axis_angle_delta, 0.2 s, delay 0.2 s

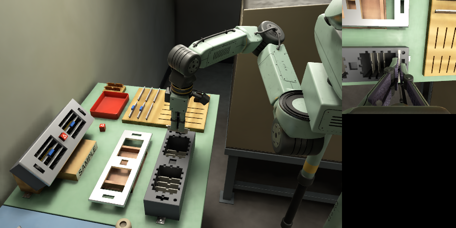R 570 -65 94, 9 -7 -99, 0 -100 7, 2. Base. Camera 428 666 706, 18 -78 -61, -98 -21 -2

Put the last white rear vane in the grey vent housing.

position: -0.6 2.4 -0.7; rotation: 0.66 -0.73 0.18 0.2; gripper: 0.0
base: 0.0 0.0 0.0
